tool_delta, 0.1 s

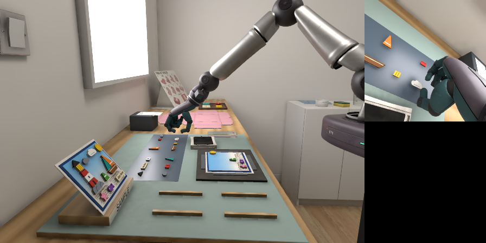R -20 265 971, -3 100 1, -99 -3 15, 8, tips 17 30 107, 18 64 108, 6 43 74, -10 41 66, -21 39 60. Base. Camera 1123, 0 22 98, 100 2 0

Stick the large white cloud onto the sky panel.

R510506519500501499501t500500500i500500500m500500500r500500500l500500500 B500500500
